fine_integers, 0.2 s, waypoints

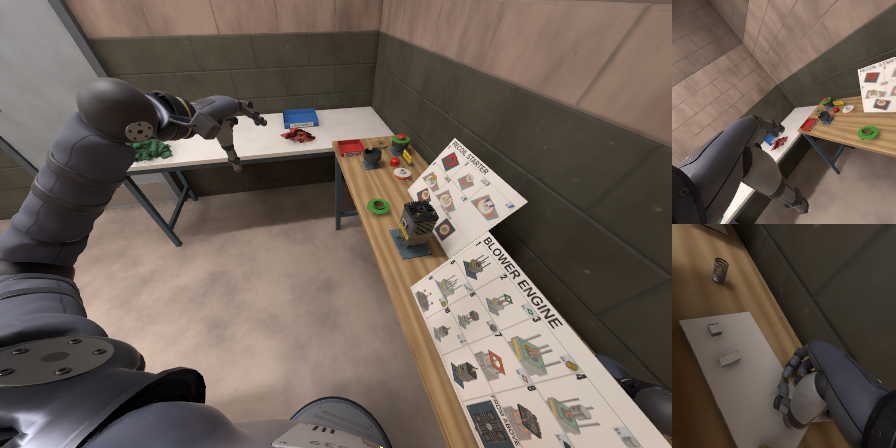R 411 -560 855, 0 0 -100, 88 -48 0, 0, tips 18 35 106, 19 56 108, 7 43 65, -10 40 57, -21 39 52. L 518 330 1326, 47 -4 -88, -88 8 -47, 96, tips 15 13 123, 24 -106 124, 6 -106 126, -10 -40 66, -22 -39 60. Base. Camera 127 22 1556, 66 19 -72, 27 -96 0
41075,-56039,85536,27009,16043,-31,0,1756,3510,10596,1857,5626,10759,659,4345,6483,-951,4046,5747,-2105,3942,5243,51807,32957,132572,-18701,20444,-5109,9600,1477,1271,12282,2388,-10603,12418,645,-10594,12568,-975,-4018,6608,-2161,-3900,5955,0,0,0

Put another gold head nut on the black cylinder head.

41085,-56043,86622,27009,16045,-31,15,1839,3856,10438,1957,5126,10559,659,4445,6283,-1051,4146,5647,-2105,4042,5143,51811,32967,132568,-18702,20444,-5109,9600,1480,1279,12309,2383,-10629,12418,637,-10567,12555,-981,-4030,6544,-2061,-3913,5911,1,0,1
